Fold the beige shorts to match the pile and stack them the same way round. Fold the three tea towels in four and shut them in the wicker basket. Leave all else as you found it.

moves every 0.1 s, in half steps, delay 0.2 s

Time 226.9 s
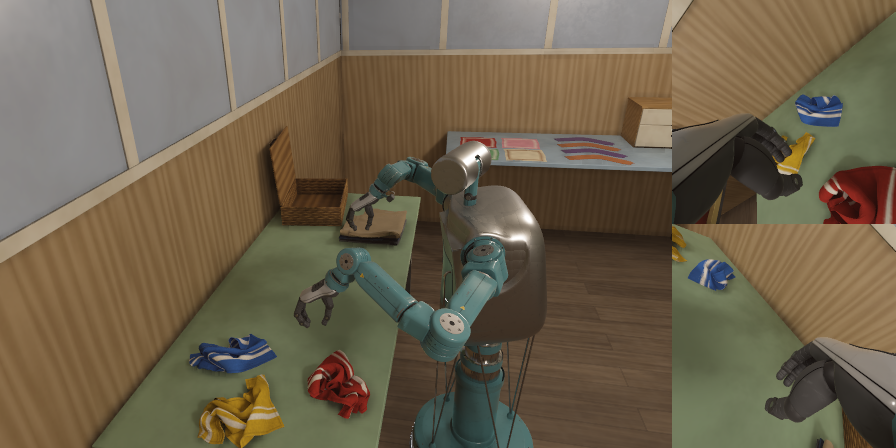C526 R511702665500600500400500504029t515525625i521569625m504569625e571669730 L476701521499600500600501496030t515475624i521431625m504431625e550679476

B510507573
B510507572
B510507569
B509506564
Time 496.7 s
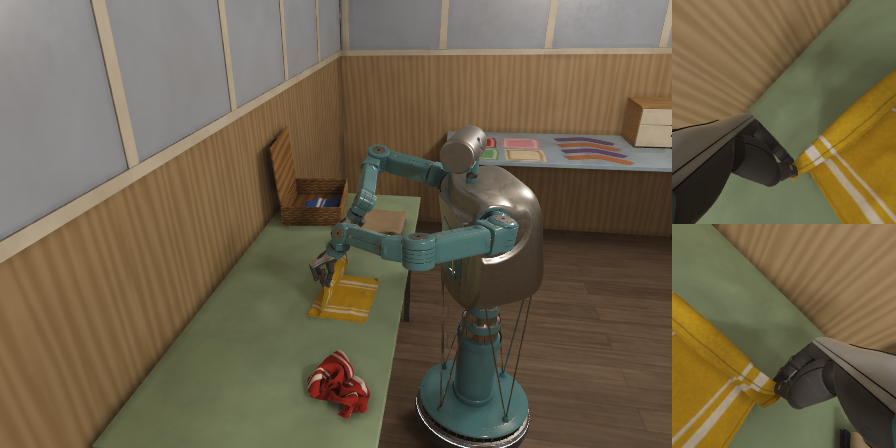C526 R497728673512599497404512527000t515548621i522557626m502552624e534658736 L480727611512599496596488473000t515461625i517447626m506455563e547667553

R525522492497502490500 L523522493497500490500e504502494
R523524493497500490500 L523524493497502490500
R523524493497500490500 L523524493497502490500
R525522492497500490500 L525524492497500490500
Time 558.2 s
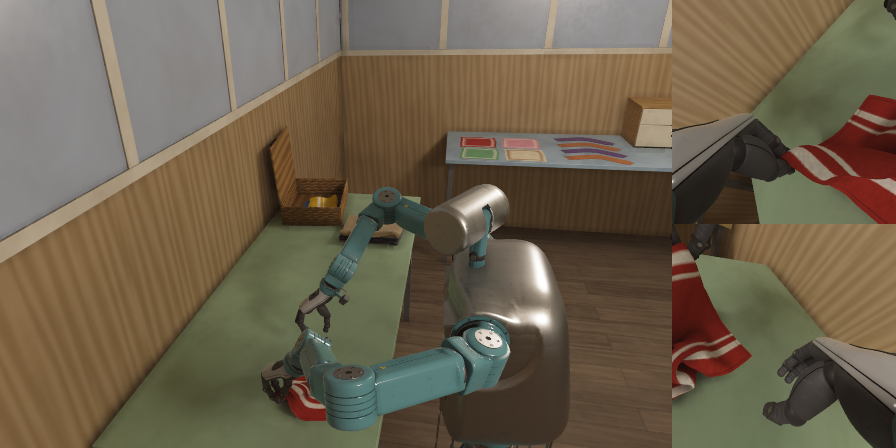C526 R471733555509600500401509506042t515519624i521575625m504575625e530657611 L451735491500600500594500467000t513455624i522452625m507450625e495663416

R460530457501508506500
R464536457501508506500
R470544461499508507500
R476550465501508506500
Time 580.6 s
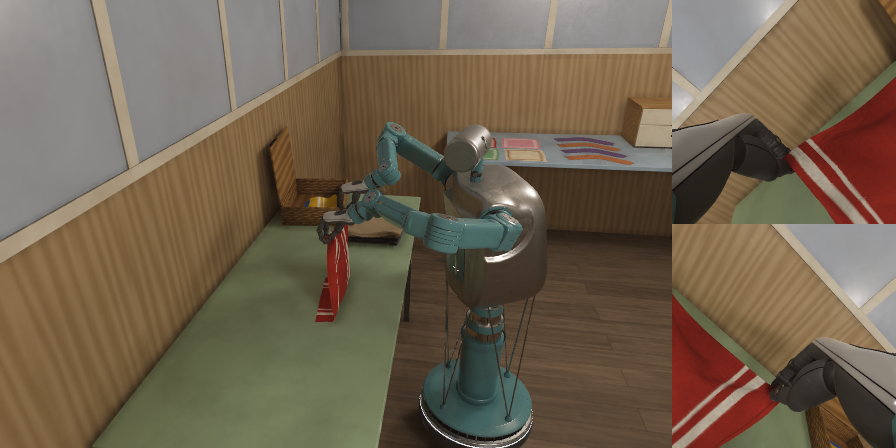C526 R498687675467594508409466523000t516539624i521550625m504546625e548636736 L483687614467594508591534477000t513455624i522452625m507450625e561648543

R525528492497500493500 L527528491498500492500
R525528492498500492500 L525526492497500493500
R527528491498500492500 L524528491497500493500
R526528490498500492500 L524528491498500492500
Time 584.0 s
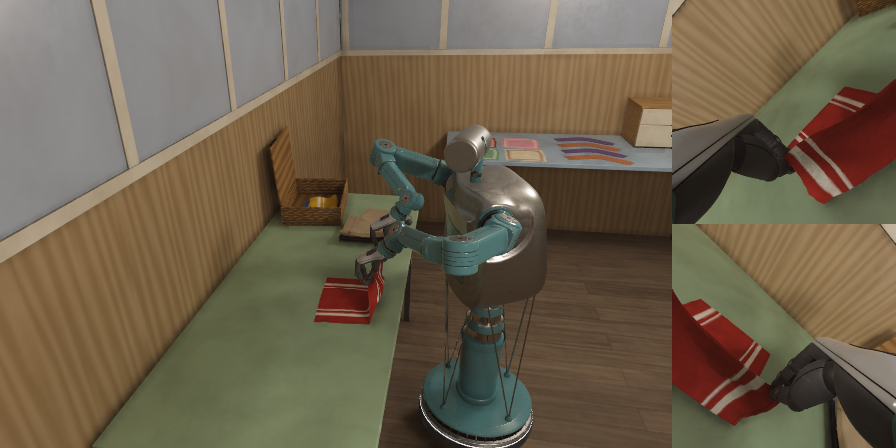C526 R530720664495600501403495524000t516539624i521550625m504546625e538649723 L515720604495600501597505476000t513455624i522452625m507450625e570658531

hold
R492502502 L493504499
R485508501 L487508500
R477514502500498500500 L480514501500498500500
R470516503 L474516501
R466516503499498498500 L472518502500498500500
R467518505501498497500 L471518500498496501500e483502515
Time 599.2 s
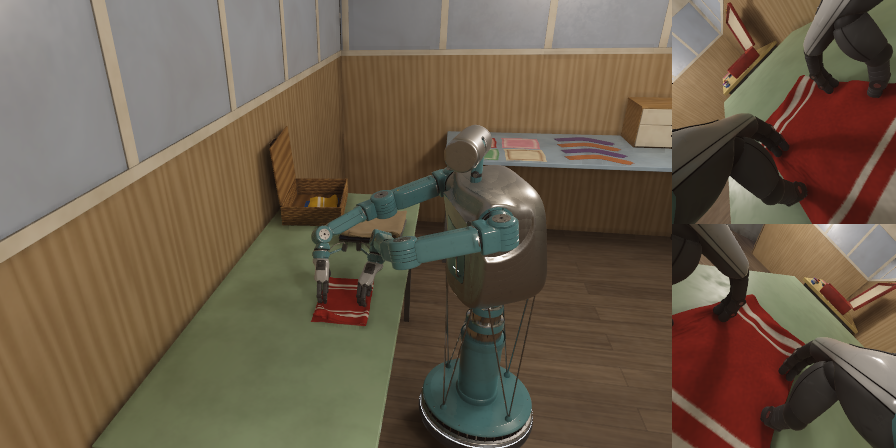C526 R477756637503600499486499401052t515513624i521580625m505580625e537691694 L514756630496600501541501591052t515487624i521420625m504420625e542686587

Rt500505500m500495500
Rt500505500i500495500 Lt500495500i500505500
Ri500495500m500496500 L499506498t500495500i500504500m500504500
R501510502t500504500i500495500m500496501 Li500504500m500504500
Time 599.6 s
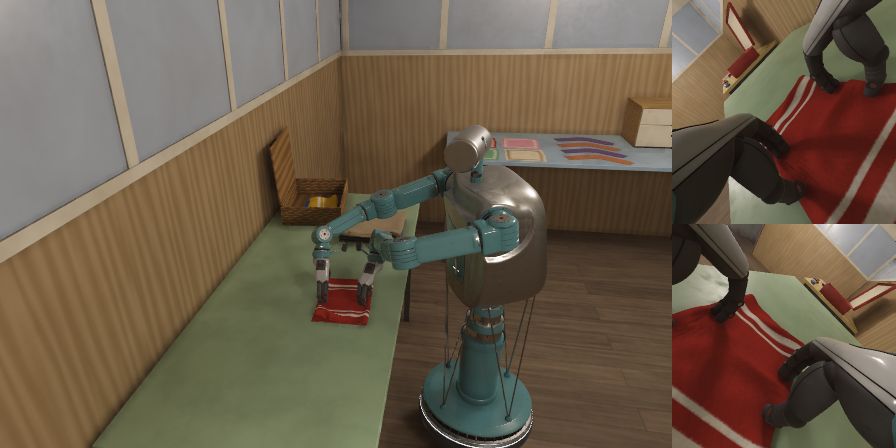C526 R477756637503600499486499401045t515516624i521576625m504576625e536691695 L514756631496600501541501591046t515485624i521424625m504424625e542686587

Rt500504500i500495500 Lt500496500i500504500m500504500
R501508502t500504500i500495500m500496501 Lt500496500i500504500m500504500
Rt500505500i500495500m500496500 L500508500t500495500i500504500m500504500
Rt500505500i500495500m500495500 Li500504500m500504501
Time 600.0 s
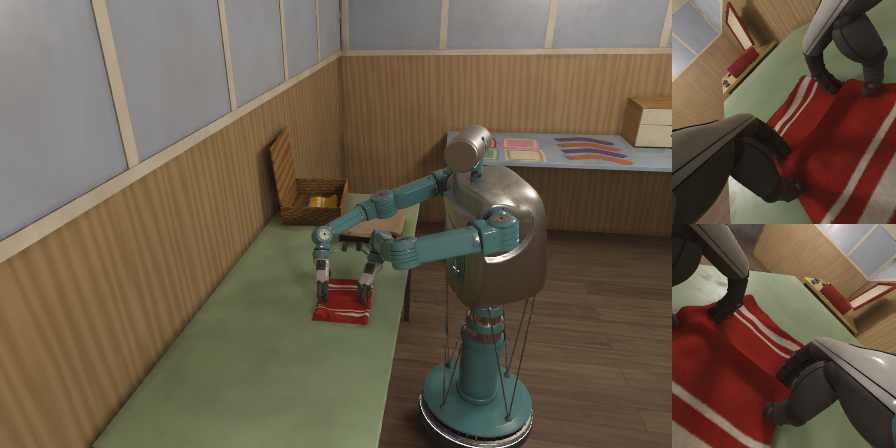C526 R477756637503600499486500401038t515518624i521571625m505573625e537691695 L514756631496600501541500591040t515482624i521428625m504427625e542686587

Rt500505500i500495500 Lt500495500i500504500m500504501
Rt500505500i500495500m500496500 Lt500495500i500504500m500504500
Rt500506500i500494500m500496501 Lt500495500i500504500m500505500
Rt500506500i500494500m500496501 Lt500495500i500505500m500505500
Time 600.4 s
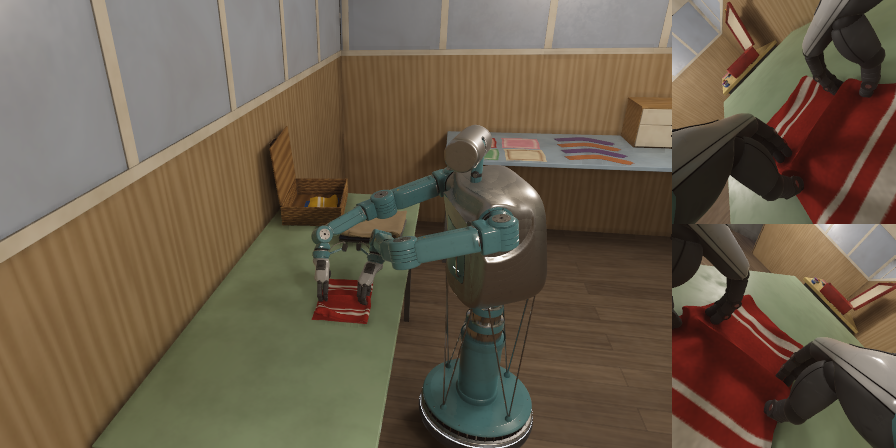C526 R478756637503600499486500401029t515522625i521564626m505568625e536691695 L514756631496600501541500591031t515478624i521433625m504432625e542686587

Rt500506500i500494500m499496501 Lt500494500i500505500
Rt500507500i500493500m499495500 L501508497t500494500i500505500m500505500
Rt500507499i500493499m500495500 Lt501494500i500505500m500504500
Rt500507499i500493499m500495500 Lt500494500i500505500m500505500
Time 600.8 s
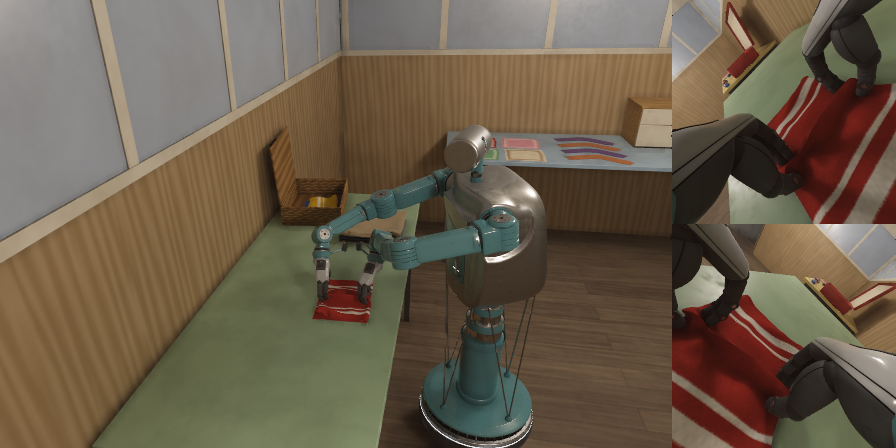C526 R478755637503600499486500401020t515526625i521558626m504563625e536691695 L514756631496600501541500591022t515474625i521439625m504437625e542686587

Rt500507499i500493499m500496500 Lt500494500i500505500m500505500
Rm500496501 Lt500494500i500506500m500505500
Rt500501500i500494499m500496501 Lt500493500i500506500m500505500
Rm500495500 Lt500493500i500507500m500505500
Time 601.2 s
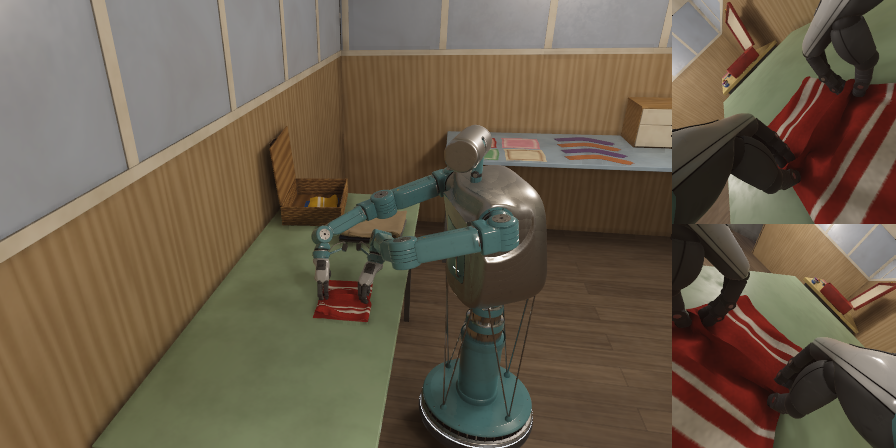C526 R478756637503600499486500401010t515531625i521552626m504558625e536691695 L514756631496600501541500591011t515469625i521444626m504442625e542686587

Rt501511497i499492497m500498498 Lt500494499i500507498m500505499
Rt503527491i498485493m500494496 L502508499t500497499i500507498m500506500
Rt505539483i497478488m500490494 Li500503499m500506500
Rt506542480i497476486m500489495 Lm500506500
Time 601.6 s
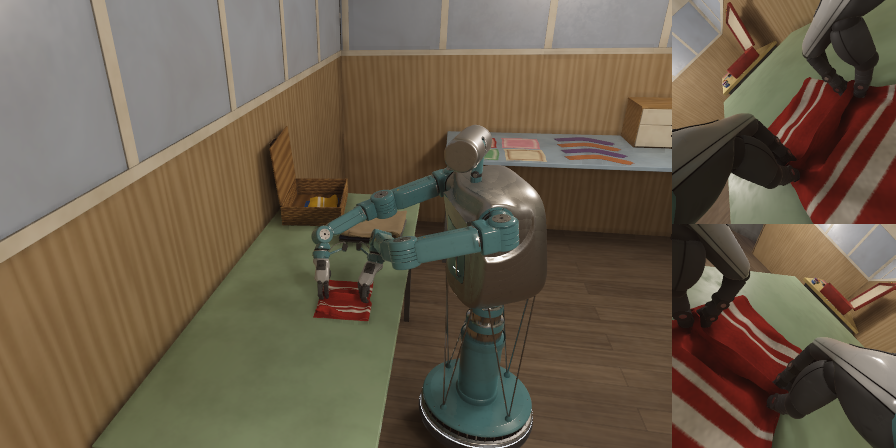C526 R478756637503600499486500401007t515529625i521548625m504554625e536691695 L514755631496600501541501591004t515467626i521450626m505446626e542686587

R499508503t507539481 Lt501488497i499505498m500503498
Lt503474491i498514494m500506496
Ri497475486 Lt505461482i497522488m500511493
Lt506457478i496525486m501513492
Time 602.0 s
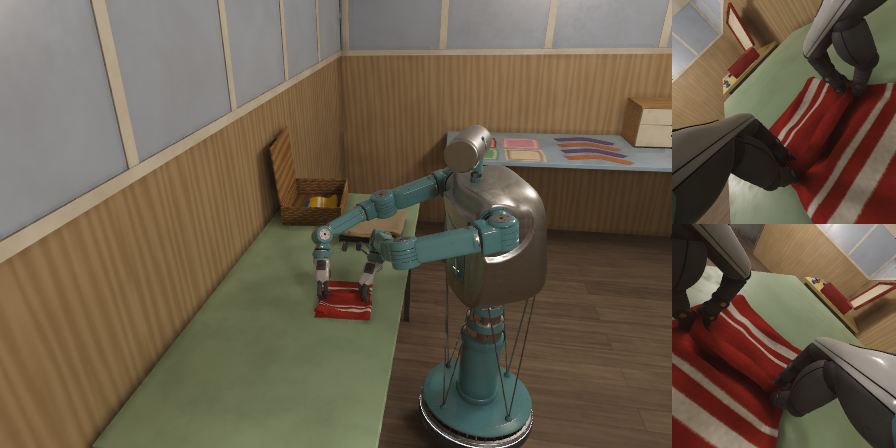C526 R478756637503600500486500401000t513535624i521548625m503552623e536691695 L514756630496600501541501591002t514468625i521451625m505449626e542686587

Rt507538481
Rm502490496 L502508499m503511494
Li496526485
R499510503
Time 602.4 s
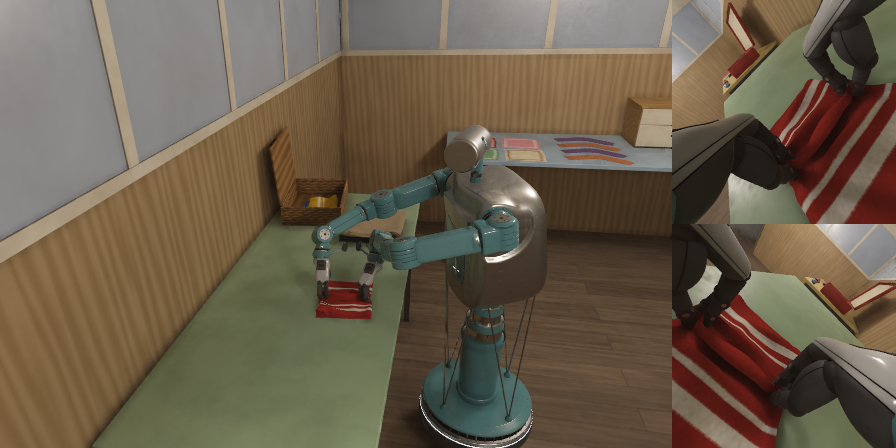C526 R478756637503600499486500401000t513535624i521548625m503552623e536691695 L514756630496600501541501591000t514465625i522451625m502451624e542686587

R499510503i496475485m502490495 L502510499m500512493
hold
Rt506539481
L502508499
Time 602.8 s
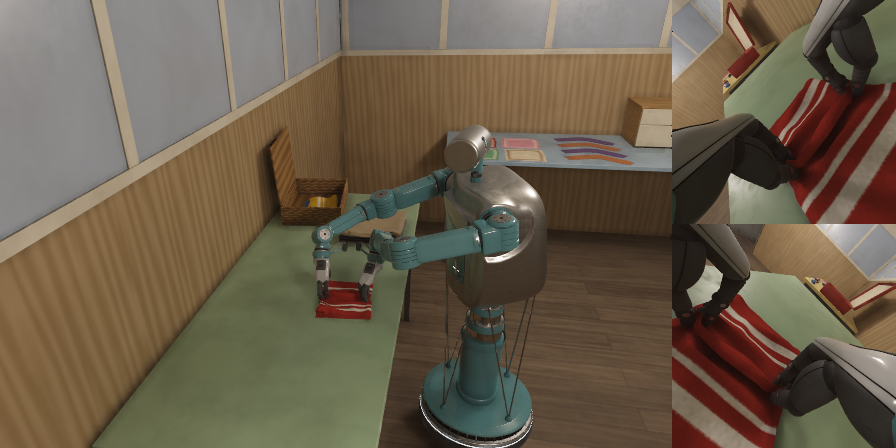C526 R478756637503600499486500401000t514535624i521547625m505552624e536691695 L514756630496600501541501591000t514465625i521451625m506451625e542686587

R501508502
hold
R501510502
hold
hold
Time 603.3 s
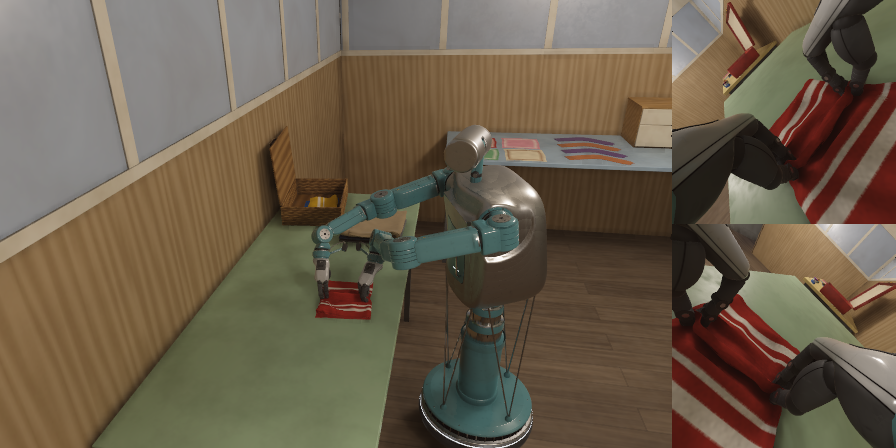C526 R478755637503600499485500401000t514535624i522548625m506552624e536691695 L514756631496600501541501591000t514465625i521451625m507451625e542686587

hold
L502510499
hold
hold
L502508499
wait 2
R501504502 L502504499
R501498502 L502496499
R499488503t506538480 L502488499
R501480502 L502480499
R501474502 L502476499t506459479
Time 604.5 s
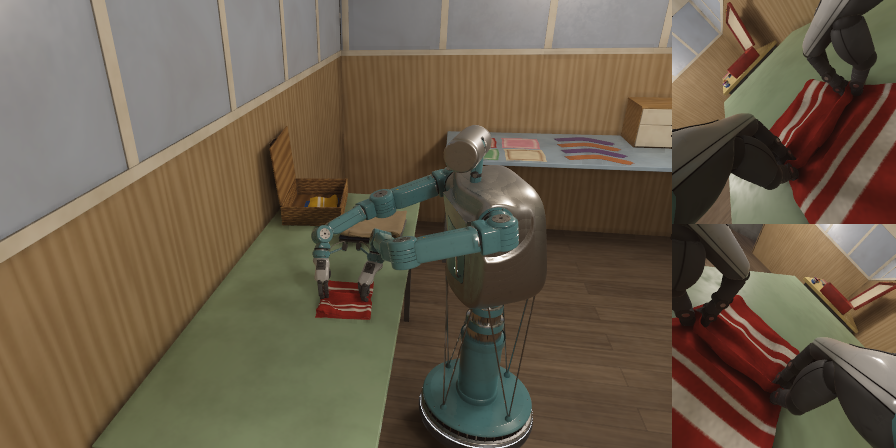C526 R478755637503600500486500401000t514536624i522548625m506552624e536691696 L514755630496600501541500591000t514464625i521451625m507451625e542686587

R501474502 L502474499
R500474500 L502474499
R502474499 L503476501
R503476501 L501476502
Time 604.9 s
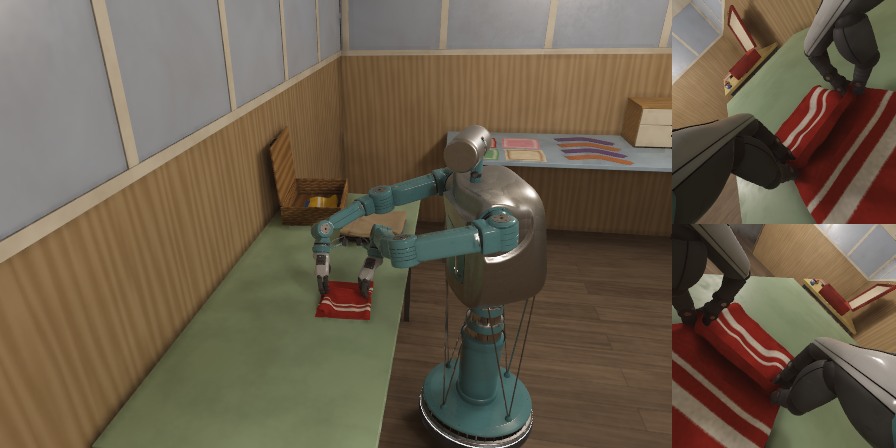C526 R478749637503600500486500401000t513536624i522547625m506552624e535688700 L514750630496600501541501591000t514464625i521451625m507450625e542683586

R501476502 L500476500
R500480500 L502480499e498478501
R499486498 L502486499e498474501
R500492500
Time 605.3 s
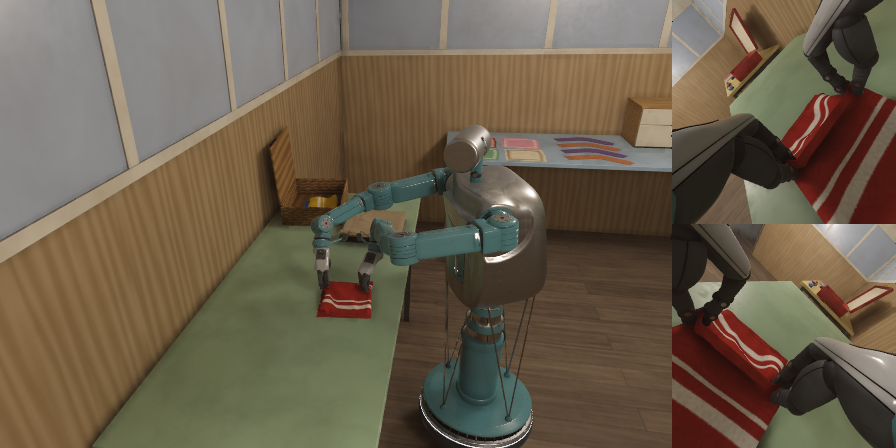C526 R478744637503600500486500401000t513536624i522547625m506552624e534685702 L514744630496600501541501591000t514464625i521451625m507450625e541681585

R500498500 L500498500
hold
hold
hold
hold
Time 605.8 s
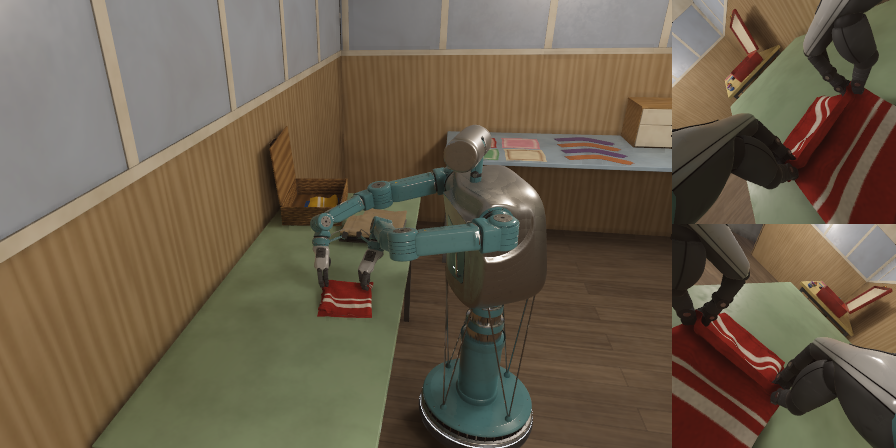C526 R478743637503600500486500401000t513536624i522547625m506552624e534684702 L514743630497600501541501591000t514464625i521451625m507450625e541677585

R500496500 L500496500
R500490500 L500490500
R500482500 L500484500e499484503
R500480500 L500480500e499476503
R501478502 L500478500e500472500
R501478502 L500478500e500472500
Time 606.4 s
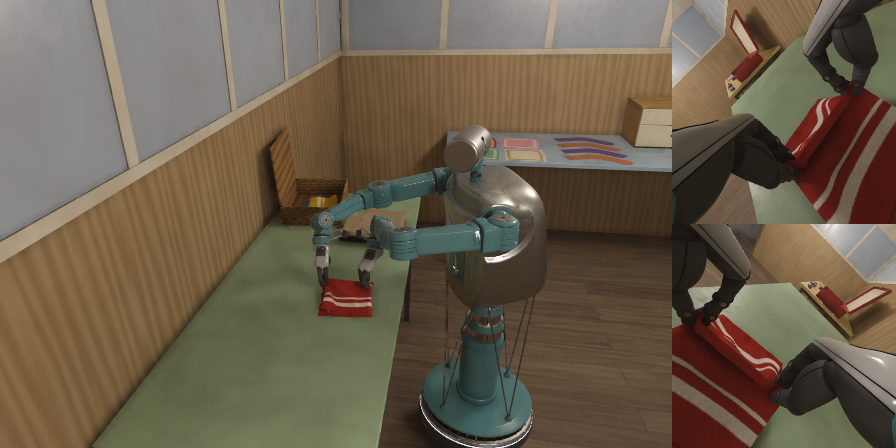C526 R478741637503600500486500401000t513536624i522547625m506552624e534683703 L514741630497600501541501591000t514464625i521451625m507450625e541676585

R500482500 L500482500e500474500
R499486498 L502486499e500480500
Le500490500
R500498500
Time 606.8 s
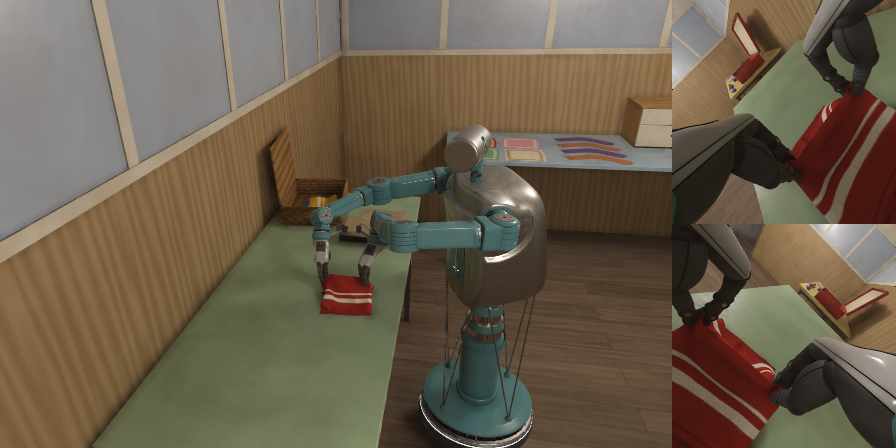C526 R478736637503600500486500401000t513536624i522547625m506552624e533681704 L514736630496600501541501591000t514464625i521451625m507450625e541670585

hold
hold
R500504500 L500504500
R500508500 L500506500
R500514500 L500510500
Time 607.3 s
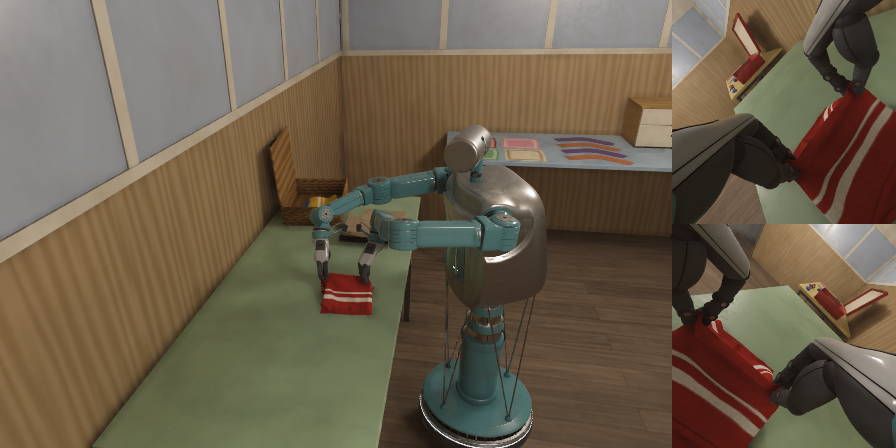C526 R478735637503600500486500401000t513536624i522547625m506552624e533680704 L515735630497600501541501591000t514464625i521451625m507450625e541669585

R499518498 L500514500
R501520497 L500514500
R501520497 L500514500
R500520500 L500514500
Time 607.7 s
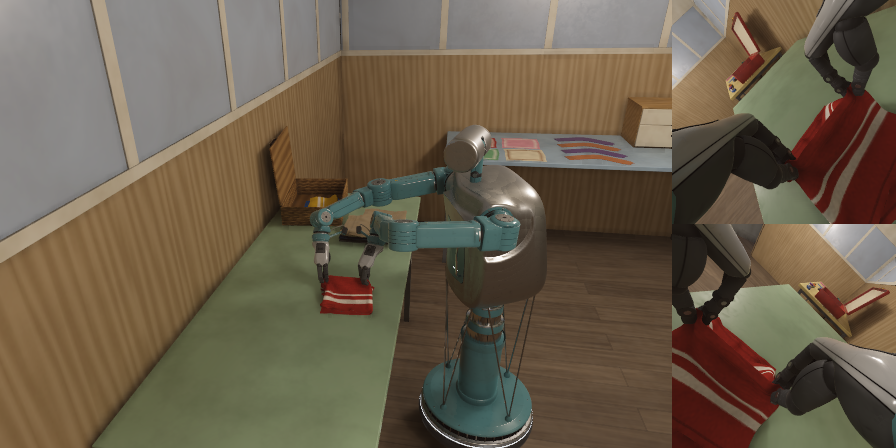C526 R478738637503600500485500401000t513536624i522547625m506552624e534682703 L514737630497600501541501591000t514464625i521451625m507450625e541670586

R500520500 L500514500
R499520498 L500514500
R501518497 L502514499
R501516497 L502512499
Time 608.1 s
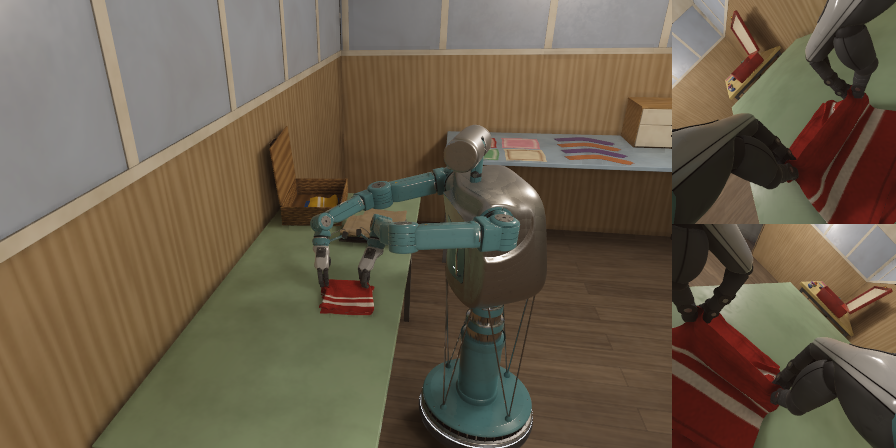C526 R478743637503600500486500401000t513536624i522547625m506552624e534684702 L514741630497600501541501591000t514464625i521451625m507450625e541672586

R500512500 L500508500
L500504500
hold
hold
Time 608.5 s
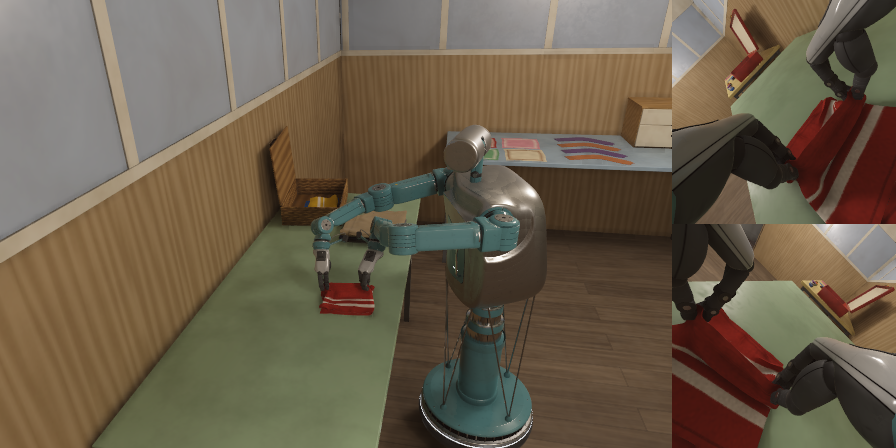C526 R478746636503600500486500401000t513536624i522547625m506552624e535686701 L515743630497600501541501591000t514464625i521451625m507450625e541673586

Rt507537482i496476486 Lt506460479m498512493
Rt505525489i498487493m498497497 Lt504472488i498515493m498504496
Rt503501498i500512501m498512500 Lt501498498i500492500m499488500
Rt502483501i500525501m498521501 Lt501517500i500477501m498476501
Rt503480501i502526500 Lt501521500i500474500m499479501
Rt501480501i501521499m500515501 Lt501521500i500477499m499482500
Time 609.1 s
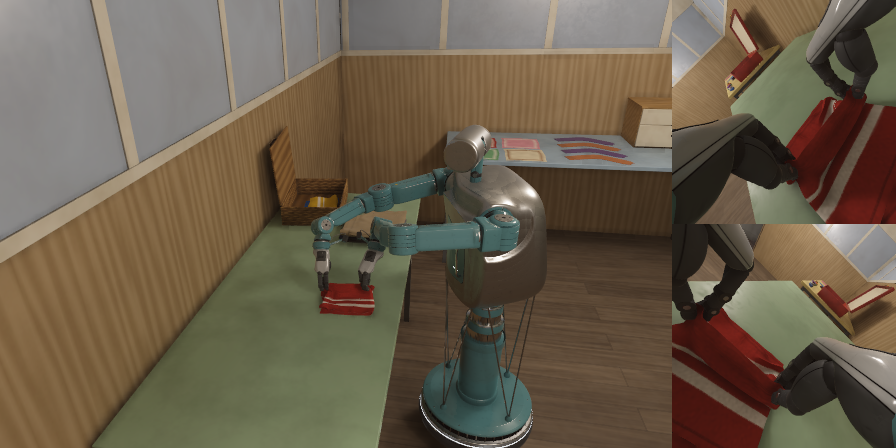C526 R478746636503600500486500401000t512537623i519550625m505554624e535686701 L515743630497600501541501591000t514463624i521449626m505448624e541674586

Rt500492500i500509499m500506500 Lt500509500i500490499m500493500
Ri500502500m500503500 Lt500501500i500498500m500497500
hold
Rt500501500
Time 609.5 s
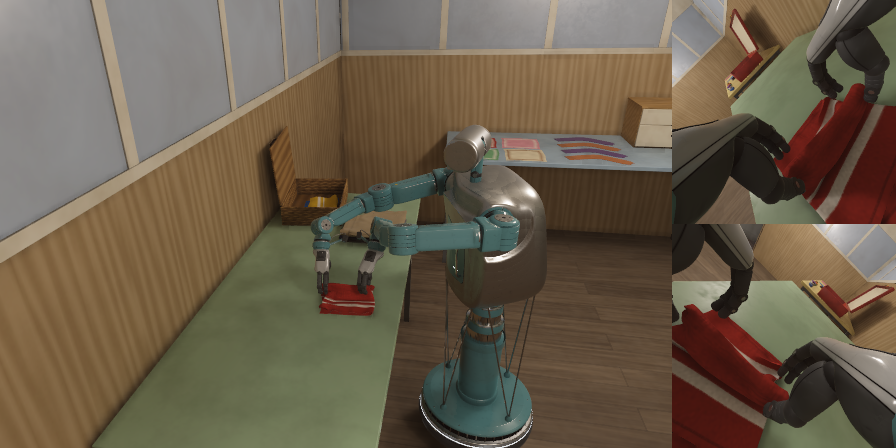C526 R478746637503600500486500401043t515518624i521576625m504575625e535686701 L515743630497600501541501591044t515483624i521423625m504425625e541673586

hold
R500498500 L500498500
hold
R500498500 L500498500
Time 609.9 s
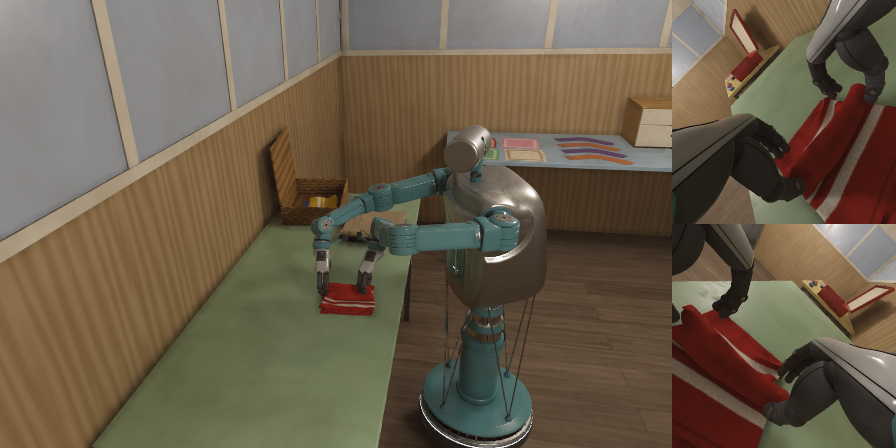C526 R478746636503600500486500401043t515518624i521576625m504576625e535686701 L515743630497600501541501591043t515482624i521424626m504424625e541673586

R500498500
L500498500
R500498500
L500498500
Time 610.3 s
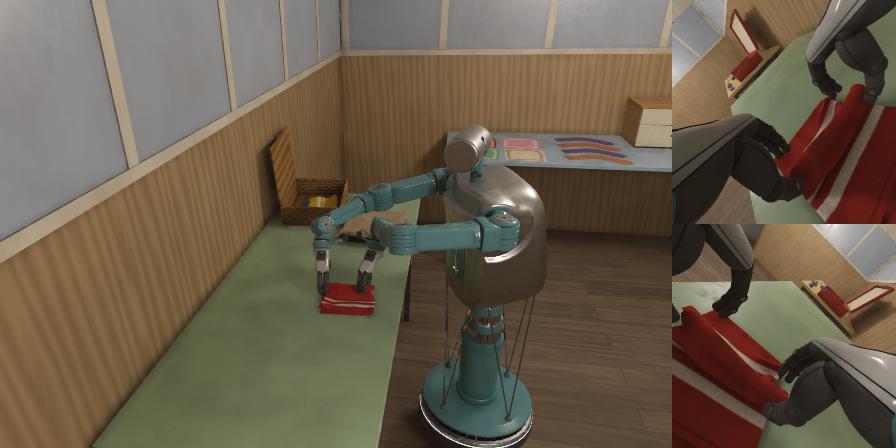C526 R478745636503600500486500401042t515518624i521576625m504576625e534686701 L515743630497600501541501591043t515482624i521424626m504424625e541673586

R500498500 L500498500
hold
R500498500 L500498500
hold
hold
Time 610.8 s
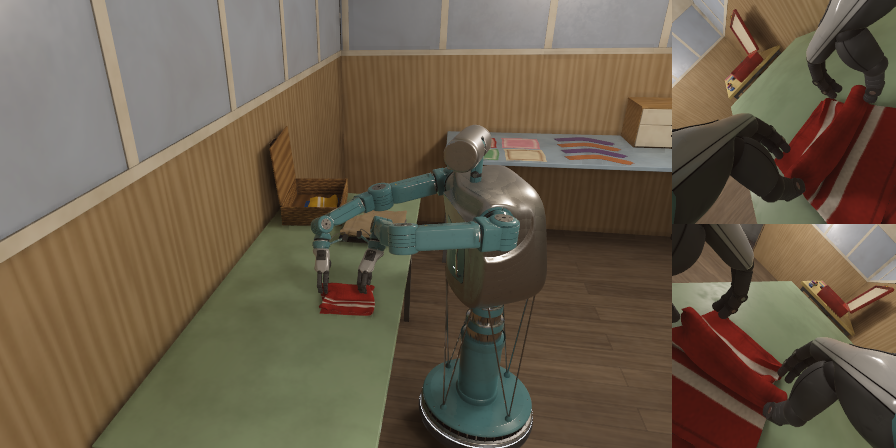C526 R478745636503600500486500401042t515518624i521576625m504576625e534686701 L515742630497600501541501591043t515482624i521424626m504424625e541673586

hold
R500492504501508502500e496486520 L496494495499506498500
R501482511501516502500e494476543 L493488490499514498500
R502470517501524502500 L489478486499520498500
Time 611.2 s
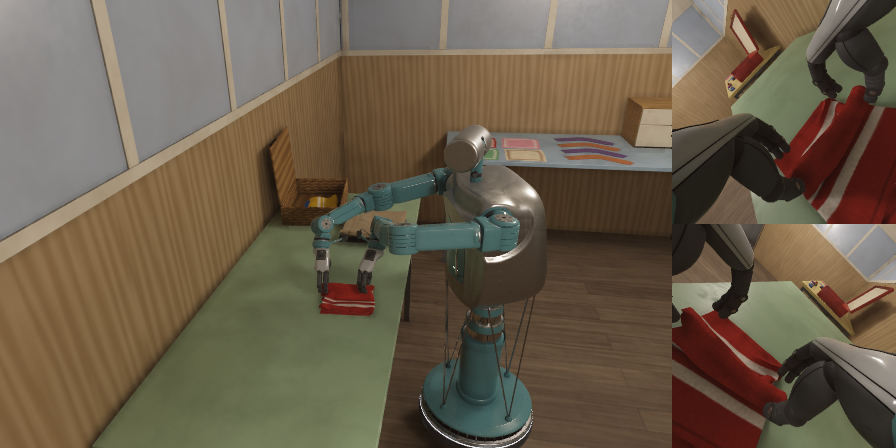C526 R478745636503600500485500401042t515518624i521576625m504576625e534686701 L515742630497600501541501591043t515482624i521424626m504424625e541673586

R503464521499530503500 L484474481498526496500e503468470
R505462524500534504500 L480472476498528496500
R507468528501534502500 L477476475498530496500
R506480526500534500500 L474486479499532498500
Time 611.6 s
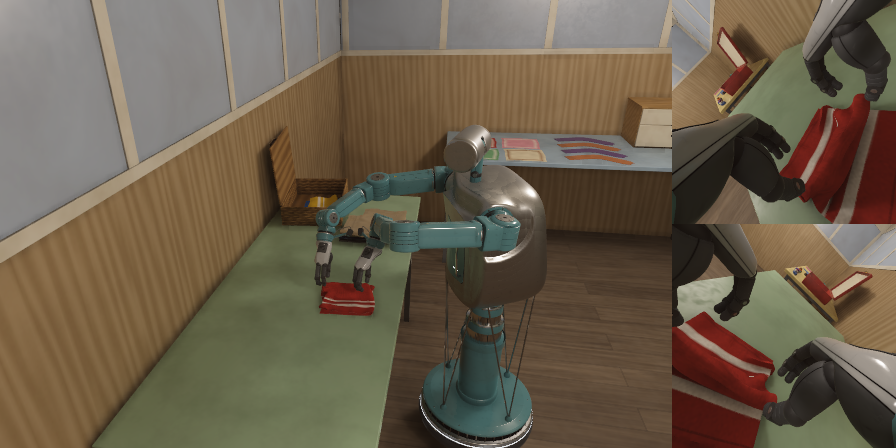C526 R478738640500600500466500406042t515518624i521576625m504576625e533679712 L512737626499600500556500583043t515482624i521424626m504424625e541668581

R505492524500534500500 L471494481500532500500
R507498523500534500500e505462524 L469498482500534500500
R508500525497534499500e505462520 L466500481500534500500
R508502525497536499500 L465502482500534500500
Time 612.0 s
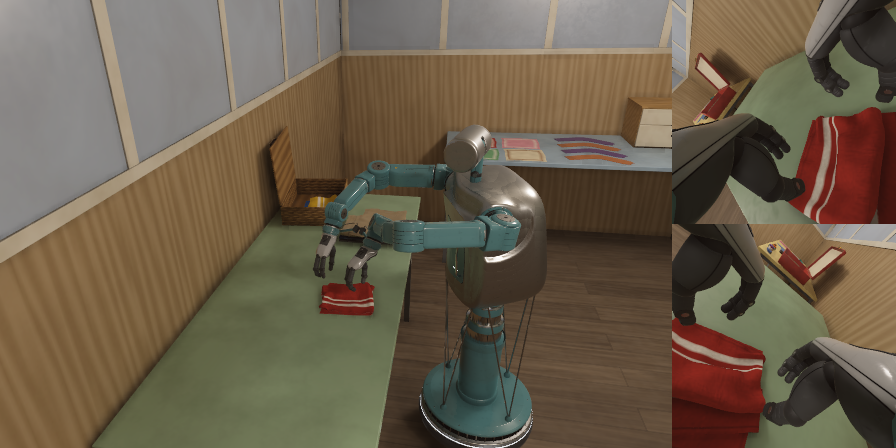C526 R480735646499600500444500417042t515518624i521576625m504576625e534670722 L506734622500600500573500568043t515482624i521424626m504424625e543664573

R506502526500536500500 L465502482500534500500
R506502526500536500500 L465502482500534500500
R508502525501534497500 L464502480500534500500e512496465
R508504525501534497500 L465504482501534502500e513496467
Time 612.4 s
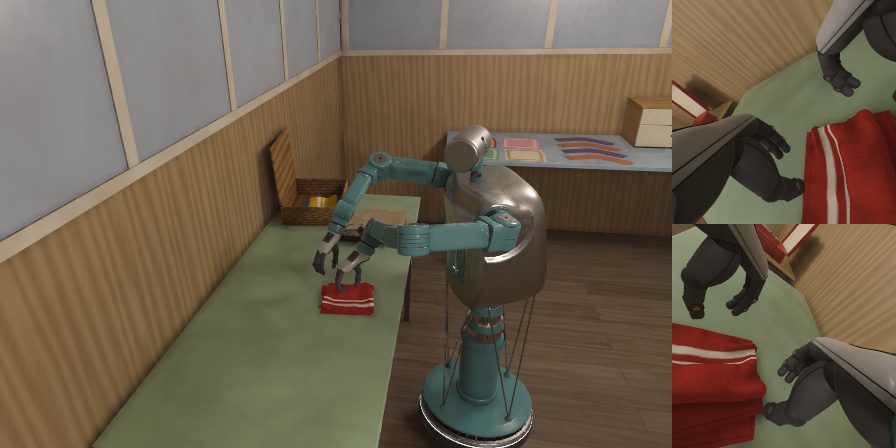C526 R481735651499600500425499434042t515518624i521576625m504576625e535663726 L499735618501600499588500547043t515482624i521424626m504424625e545663566

R507504523500536500500 L465504483503534501500e512500470
R508508521500536500500 L468508489500534500500e509504478
R508512516500534500500 L468512493500532500500
R507516510500534500500 L471516500500532500500
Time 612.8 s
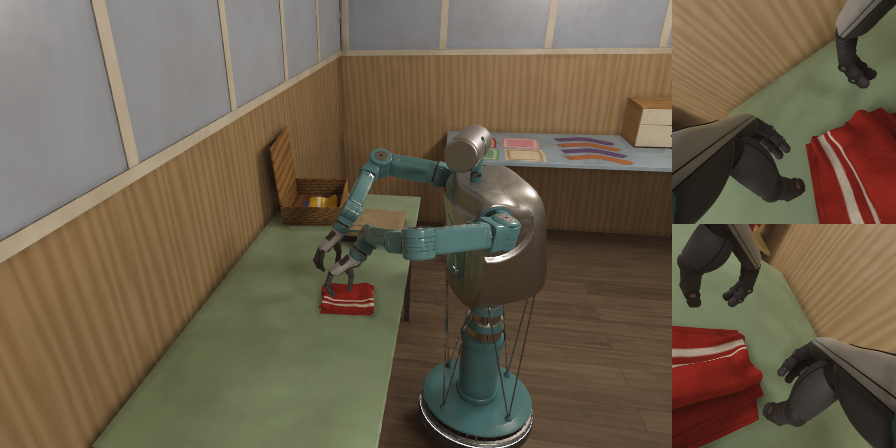C526 R483736657500600500410500455042t515518624i521576625m504576625e536660728 L491736614500600500597500523043t515482624i521424626m504424625e548663559

R507520505500534500500 L473520504500532500500
R506522504500534500500e493506477 L474522506501532502500
R505522502500534500500 L473522509503532501500
R507522501500534500500 L473524509502532499500
